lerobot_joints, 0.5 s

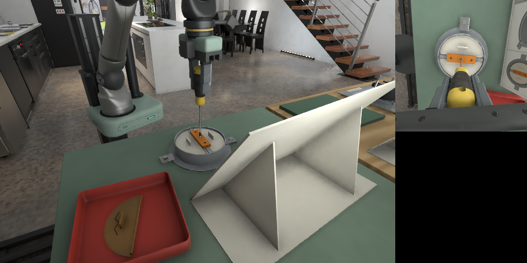R joints -14 27 -18 71 8 83 93, 601 16 204, 0 0 -100, 99 -12 0, 33. Torso joints 417. Base. Camera 981 -338 388, -63 57 -52, 68 74 -1
{"j1.pos": -13.5, "j2.pos": 26.6, "j3.pos": -18.4, "j4.pos": 71.3, "j5.pos": 8.4, "j6.pos": 83.2, "j7.pos": 93.0, "grip.pos": 30, "t1.pos": 417.3, "forward.pos": 0.0, "left.pos": 0.0, "turn_left.pos": 0.0}

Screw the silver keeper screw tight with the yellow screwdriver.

{"j1.pos": -22.4, "j2.pos": 29.1, "j3.pos": -33.1, "j4.pos": 70.9, "j5.pos": 15.6, "j6.pos": 84.4, "j7.pos": 154.9, "grip.pos": 21, "t1.pos": 416.6, "forward.pos": 0.0, "left.pos": 0.0, "turn_left.pos": 0.0}
